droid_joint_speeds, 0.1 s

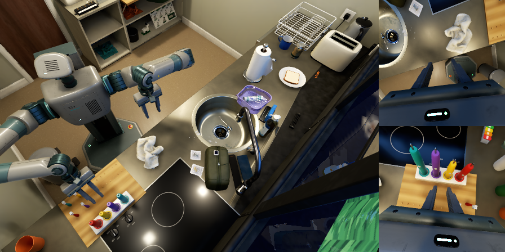R joints 123 35 -107 112 -91 69 -116, 644 -114 1011, 48 12 -87, 25 -97 1, 32. L joints 133 59 -88 121 126 -109 73, 407 310 1118, 9 1 -100, 8 -100 0, 60. Torso joints 556. Base. Camera 996 142 2065, -39 27 -88, 51 86 4

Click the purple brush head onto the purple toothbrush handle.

[-0.08, -0.13, -0.04, -0.78, 0.79, 0.79, -0.82, 0.75, 0.00, 0.00, 0.00, 0.00, 0.00, 0.00, 0.00, 0.53, 0.000, 0.000, 0.000, 0.00]
